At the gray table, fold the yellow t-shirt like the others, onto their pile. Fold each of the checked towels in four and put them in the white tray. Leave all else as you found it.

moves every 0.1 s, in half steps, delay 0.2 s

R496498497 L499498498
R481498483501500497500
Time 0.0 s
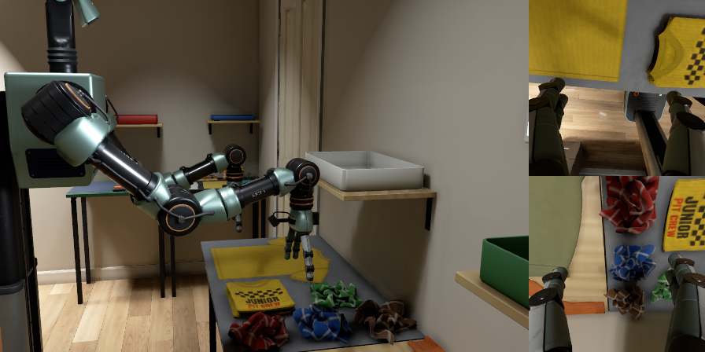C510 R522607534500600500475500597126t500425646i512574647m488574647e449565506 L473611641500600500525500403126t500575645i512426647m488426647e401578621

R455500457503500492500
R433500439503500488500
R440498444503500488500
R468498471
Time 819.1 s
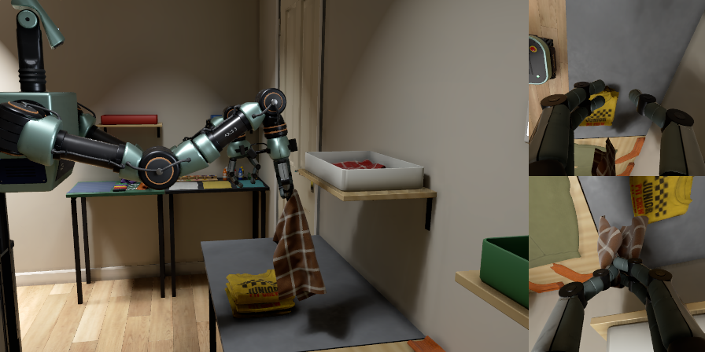C510 R514562547520598502499498600000t500494646i512504646m488505647e434544529 L482576654519598503593481533030t500524645i512477647m488477646e405562639

R495458498e500454500 L497458499e502456499
R495456498e500452500 L497456499e503454501
R497454499e503450501 L497454499e503452501
R497456499e503452501 L497456499e503454501
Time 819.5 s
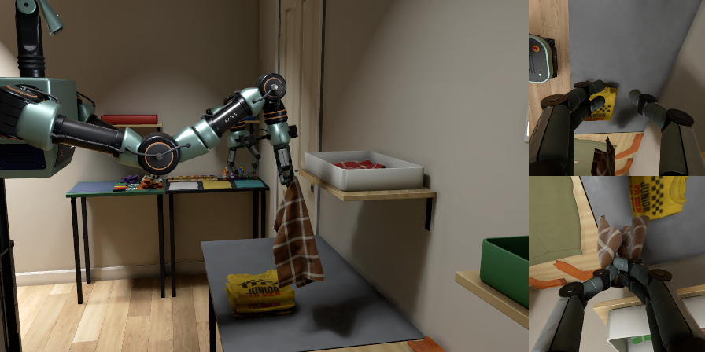C510 R514553547520598502499498600000t500494646i512504646m488505647e434535529 L483567654519598503593481533030t500524645i512477647m488477646e405553639

R497460499e501454502 L497460499e503456501
R497458499e500452500 L497458499e503454501
R496454500e503450501 L497454499e503452501
R496454500e503452501 L497454499e503452501
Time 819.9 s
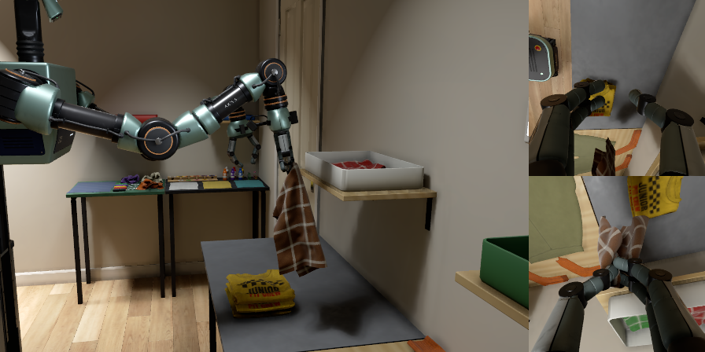C510 R514544547520598502499498600000t500494646i512504646m488505647e434527529 L483559654519598503593481533030t500524645i512477647m488477646e405544639

R496454500e503450501 L496454500e503452501
R497454499e502450499 L496454500e503452501
R496456497e503452501 L497454499e503454501
R496456497e503452501 L497456499e503454501
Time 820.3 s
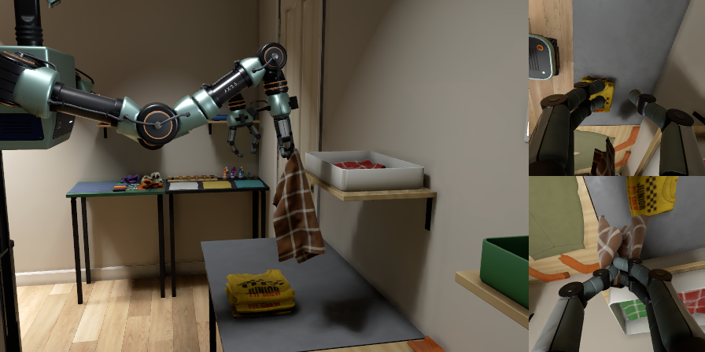C510 R514535547520598502499498600000t500494646i512504646m488505647e434518529 L482549654519598503593481533030t500524645i512477647m488477646e405535639

R497462499e500456500 L497464499e500456500
R496472500e498464501 L497474499e497464499
R496486500 L497484499
hold
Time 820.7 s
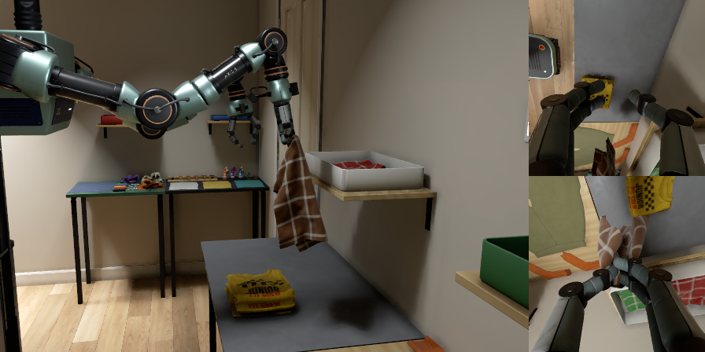C510 R514527547520598502499498600000t500494646i512504646m488505647e434509529 L483542654519598503593481533030t500524645i512477647m488477646e404526639

hold
hold
hold
hold
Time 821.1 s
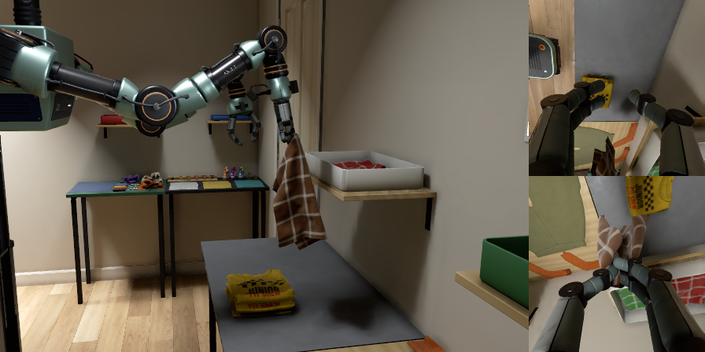C510 R514526547520598502499498600000t500494646i512504646m488505647e434507529 L483541654519598503593481533030t500524645i512477647m488477646e404524639

hold
hold
hold
hold
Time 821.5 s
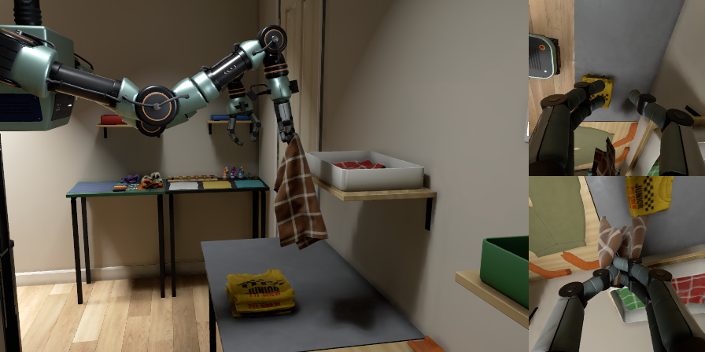C510 R514526547520598502499498600000t500494646i512504646m488505647e434507529 L483540654519598503593481533030t500524645i512477647m488477646e404524639

hold
hold
hold
hold
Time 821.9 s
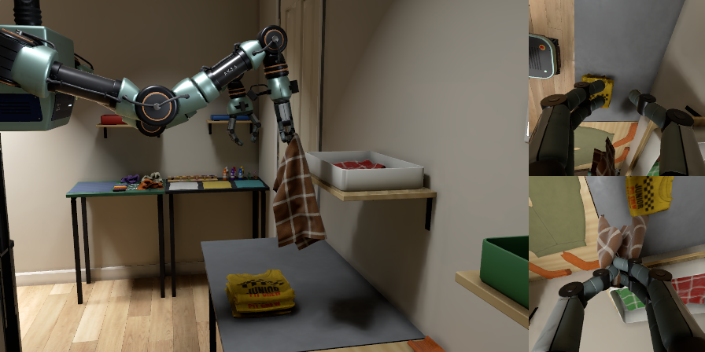C510 R514526547520598502499498600000t500494646i512504646m488505647e434507529 L483541654519598503593481533030t500524645i512477647m488477646e404524639

hold
hold
hold
hold
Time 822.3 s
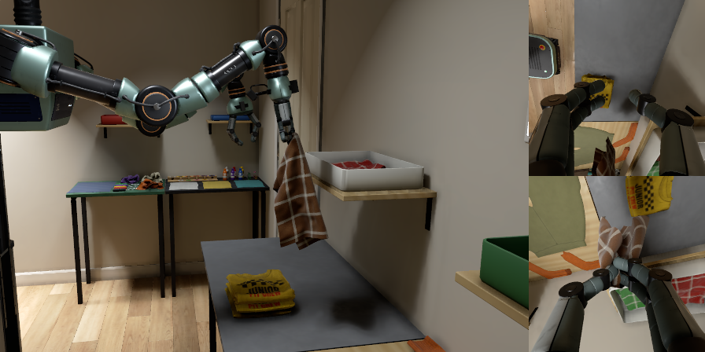C510 R514526547520598502499498600000t500494646i512504646m488505647e434507529 L483540654519598503593481533030t500524645i512477647m488477646e404524639

hold
hold
B500503501
B500512505
B500525511
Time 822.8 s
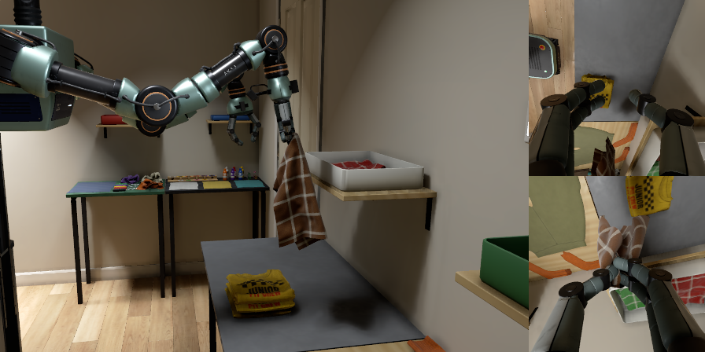C510 R514526547520598502499498600000t500494646i512504646m488505647e434507529 L483540654519598503593481533030t500524645i512477647m488477646e404524639

L494500510 B499539517
B499550521
B499560525
R491494513497500499500 B499563527
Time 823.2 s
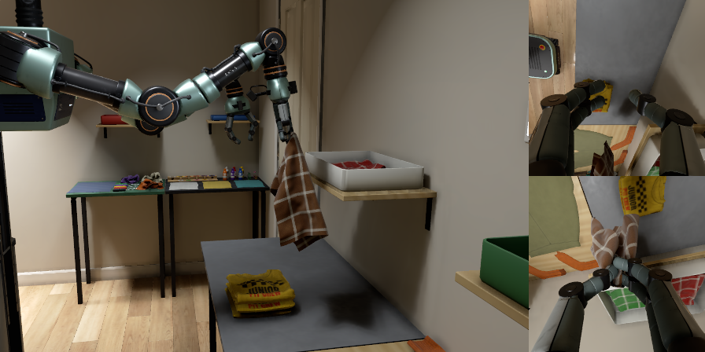C510 R513527558519598504496497600000t500494646i512504646m488505647e433507540 L479540665519598504592481535030t500524645i512477647m488477646e400524650

R496496500 B498564528
B498561527
B499554523
B499545520
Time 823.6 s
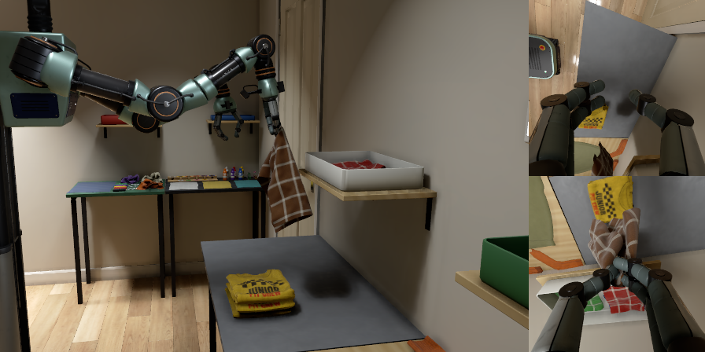C510 R506526601519598503488499599000t500494646i512504646m488505647e428507574 L464541705518598505589481542030t500524645i512477647m488477646e387524680

B500532515
B500518509
B502506503
B510500501
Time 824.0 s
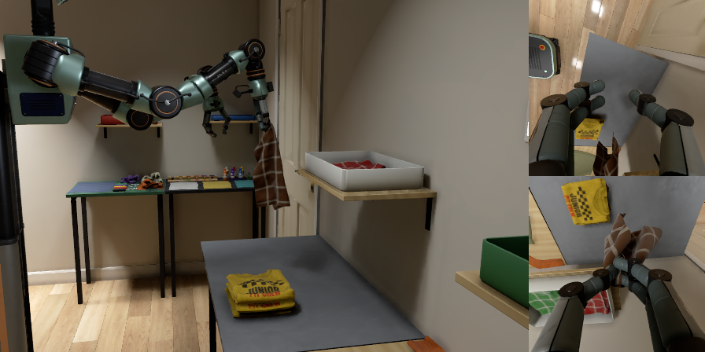C510 R499526630519598504482499598000t500494646i512504646m488505647e423507598 L450541731518598505586481547030t500524645i512477647m488477646e376524702

B522500503
B534501505
B543502506
B549502507
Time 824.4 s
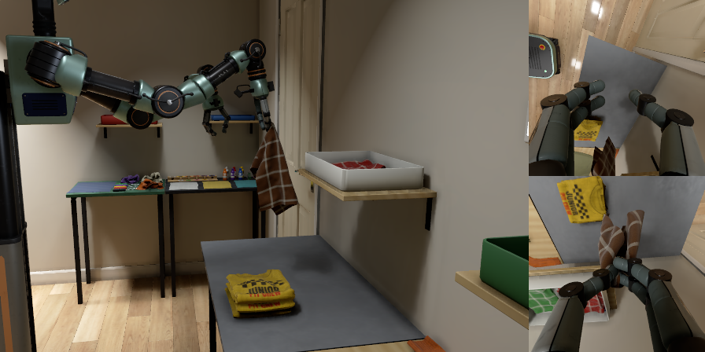C510 R501525631520598505482498598000t500494646i512504646m488505647e427507602 L452539732519598507586481548030t500524645i512477647m488477646e379524705

B549503507
B545502507
B536502505
B527501504
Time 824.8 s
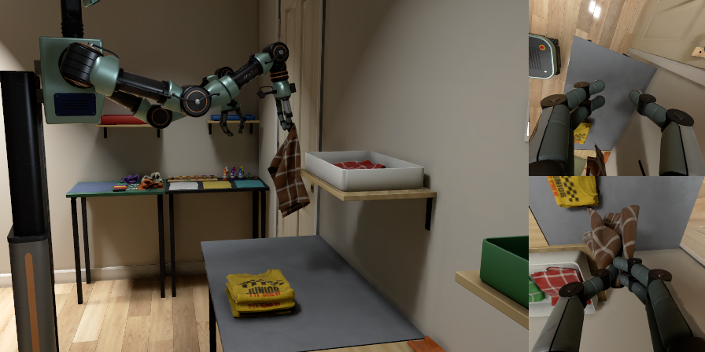C510 R521527646519598505480499598000t500494646i512504646m488505647e445506612 L469541745518598506585482550030t500524645i512477647m488477646e395524714

B515500502
hold
hold
hold
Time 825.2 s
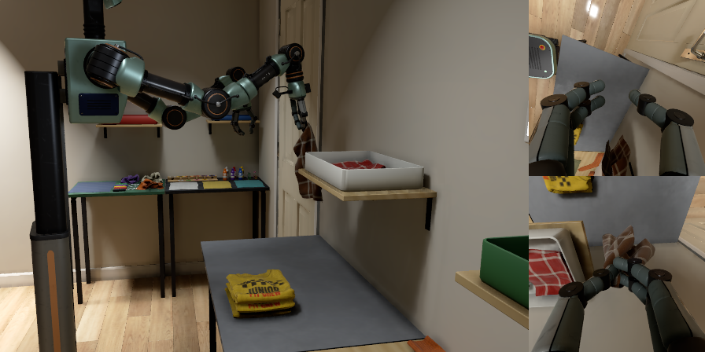C510 R531527652519598506478499598000t500494646i512504646m488505647e455508618 L479541751518598507584481551030t500524645i512477647m488477646e404525720

hold
hold
hold
hold
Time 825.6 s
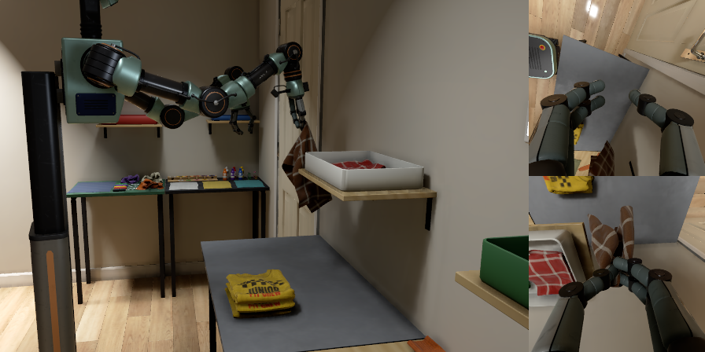C510 R529526651519598506478499598000t500494646i512504646m488505647e456507618 L477540750518598507584481551030t500524645i512477647m488477646e404524720

hold
hold
hold
hold
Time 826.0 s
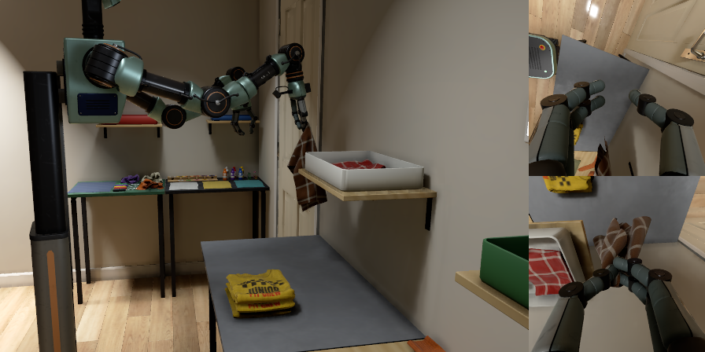C510 R531526652519598506478499598000t500494646i512504646m488505647e456507618 L478541751518598507584481551030t500524645i512477647m488477646e404524720

hold
hold
hold
hold
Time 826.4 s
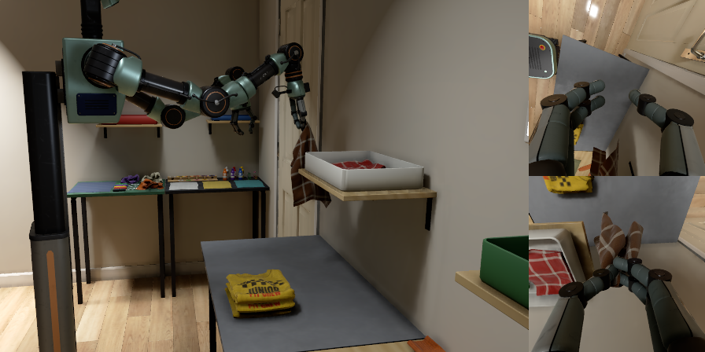C510 R530526652519598506478499598000t500494646i512504646m488505647e456507618 L478540751518598507584481551030t500524645i512477647m488477646e404524720

hold
hold
hold
hold
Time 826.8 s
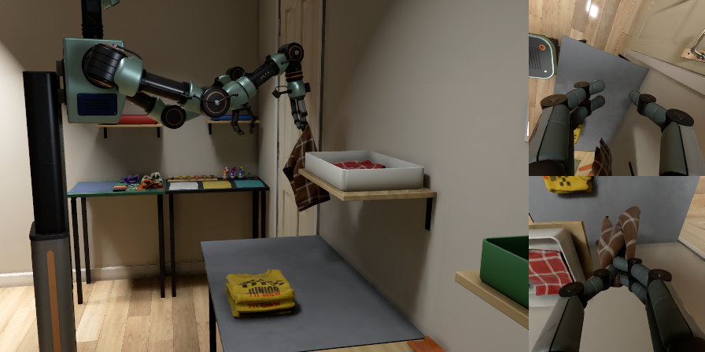C510 R531526652519598506478499598000t500494646i512504646m488505647e456507618 L478540751518598507584481551030t500524645i512477647m488477646e404524720

hold
hold
hold
hold
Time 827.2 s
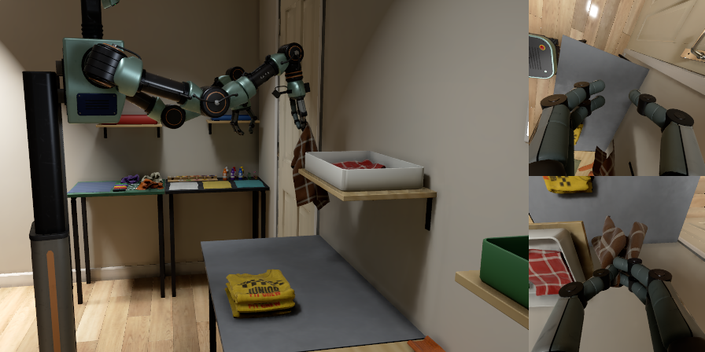C510 R530526652519598506478499598000t500494646i512504646m488505647e456507618 L478541751518598507584481551030t500524645i512477647m488477646e404524720

hold
hold
hold
hold
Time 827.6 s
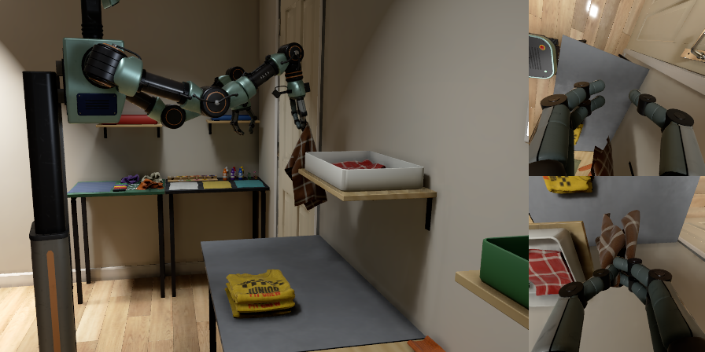C510 R530526652519598506478499598000t500494646i512504646m488505647e456507618 L478540751518598507584481551030t500524645i512477647m488477646e404524720

hold
hold
hold
hold
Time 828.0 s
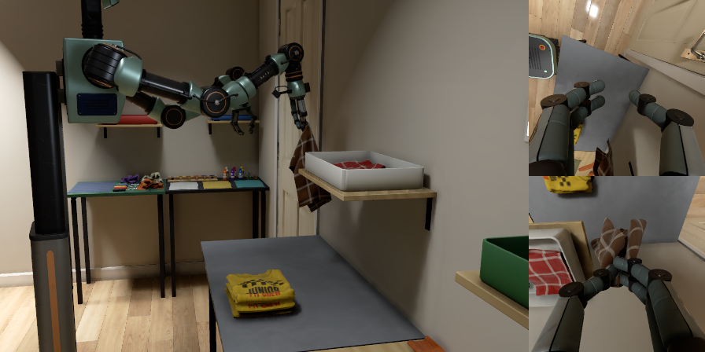C510 R530526652519598506478499598000t500494646i512504646m488505647e456507618 L478541751518598507584481551030t500524645i512477647m488477646e404524720

hold
hold
hold
hold
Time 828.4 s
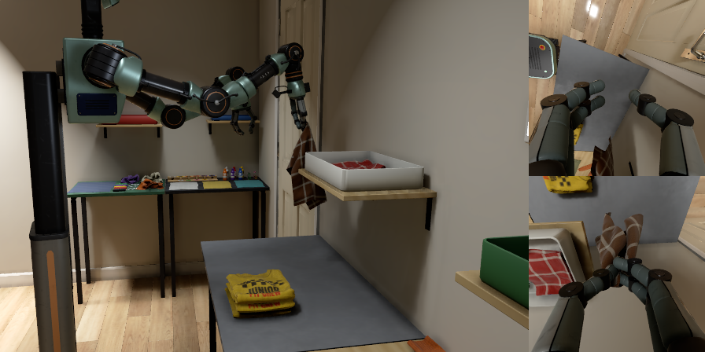C510 R530526652519598506478499598000t500494646i512504646m488505647e456507618 L478540751518598507584481551030t500524645i512477647m488477646e404524720

hold
hold
hold
hold
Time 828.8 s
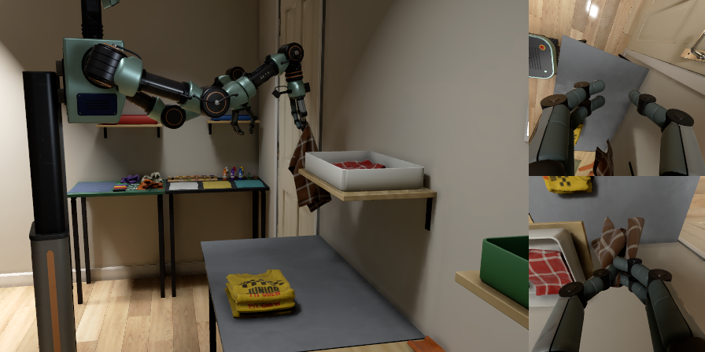C510 R530526652519598506478499598000t500494646i512504646m488505647e456507618 L478540751518598507584481551030t500524645i512477647m488477646e404524720

hold
hold
hold
hold
